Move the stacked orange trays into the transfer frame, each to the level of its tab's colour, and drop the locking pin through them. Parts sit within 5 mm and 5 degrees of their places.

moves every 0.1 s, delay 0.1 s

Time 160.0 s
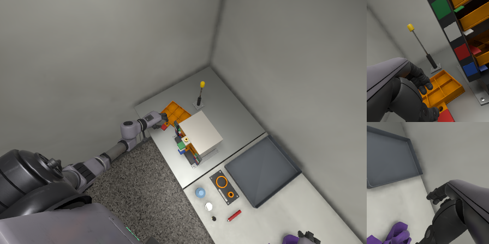C569 R605685195528592472558507581096t515488623i526605624m505606625r484606622l460602603e534633120 L470731338532593515434534433034t515478624i523429625m505429625r489460566l473462559e412649256 E539569

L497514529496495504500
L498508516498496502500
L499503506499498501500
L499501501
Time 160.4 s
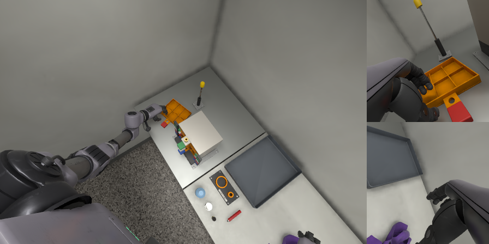C569 R605685195528592472558507581096t515488623i526605624m505606625r484606622l460602603e534633120 L468737351527596511437526427034t515478624i523429625m505429625r489460566l473462559e421649270 E539569

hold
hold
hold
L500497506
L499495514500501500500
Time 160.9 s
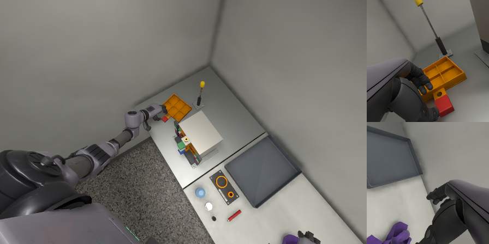C569 R605685195528592472558507581096t515488623i526605624m505606625r484606622l460602603e534633120 L468737351527596511437526426034t515478624i523429625m505429625r489460566l473462559e422649270 E539569

L500495525500502499500
L502498531500502499500
L505502527
L505505518
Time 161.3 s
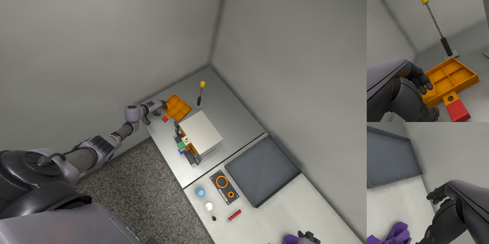C569 R605685195528592472558507581096t515488623i526605624m505606625r484606622l460602603e534633120 L468736360528595510436526428034t515478624i523429625m505429625r489460566l473462559e427646280 E539569

L503505508500500501500
hold
hold
hold
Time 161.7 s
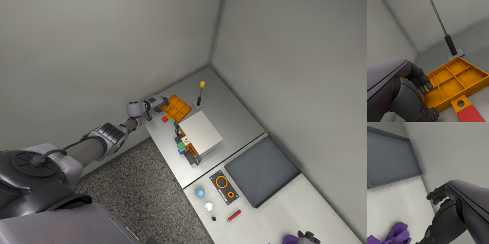C569 R605685195528592472558507581096t515488623i526605624m505606625r484606622l460602603e534633120 L470737365528596510436526428034t515478624i523429625m505429625r489460566l473462559e435643288 E539569

L500499500
R500503500 Le493505495
R500507500e500507500 Le486511491
R500512500e500512500 Le480517487
